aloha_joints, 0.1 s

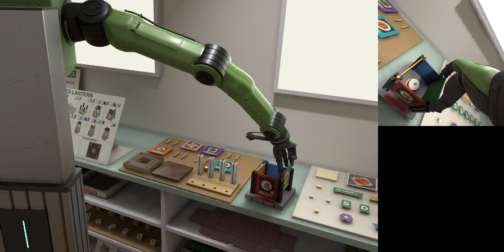R joints -49 70 49 13 82, 161 -764 128, -10 -23 -97, 90 -44 1, 79, tips 15 0 125, 24 92 126, 6 97 125, -10 41 59. Torso joints 807. Base. Camera -926 -471 685, 94 4 -35, 5 -100 1
[-0.847, 1.227, 0.849, 0.229, 1.427, 0.83, 0.015, 0.000, 0.125, 0.024, 0.092, 0.126, 0.006, 0.097, 0.125, -0.010, 0.041, 0.059, 0.807, 0.000, 0.000, 0.000]

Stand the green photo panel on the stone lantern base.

[-0.847, 1.226, 0.859, 0.210, 1.418, 0.81, 0.015, 0.000, 0.125, 0.024, 0.091, 0.126, 0.006, 0.097, 0.125, -0.010, 0.041, 0.059, 0.807, 0.000, 0.000, 0.000]
